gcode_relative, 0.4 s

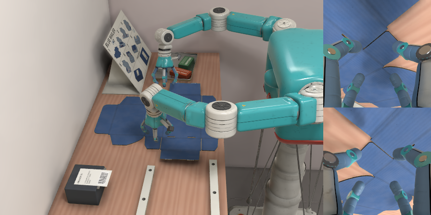R 566 -223 967, -1 27 -96, 0 96 27, 60, tips 0 -37 123, 37 0 123, 0 37 123, -37 0 123. L 568 147 968, -1 -26 -97, 1 97 -26, 60, tips 0 36 123, 37 0 123, 0 -37 123, -37 0 123. Base. Camera 411 1330 1928, 9 -81 -58, -100 -8 -4

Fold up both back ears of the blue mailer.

T1 G91 G1 X9.5 Y10.4 Z-1.8 A-0.7 B-0.2 C0.2 S59.9
T2 G91 G1 X10.3 Y-10.3 Z-2.1 A0.5 B0.1 C0.2 S59.7
